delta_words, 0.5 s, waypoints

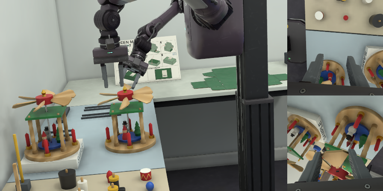R -109 435 1819, -37 67 -64, 87 49 1, 46. L -127 326 1383, 0 100 0, -100 0 -2, 40. Base. Camera 649, -2 26 96, 100 9 0

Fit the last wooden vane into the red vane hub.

R near 11 tipleft 1 close 11 L right 0 B500500500
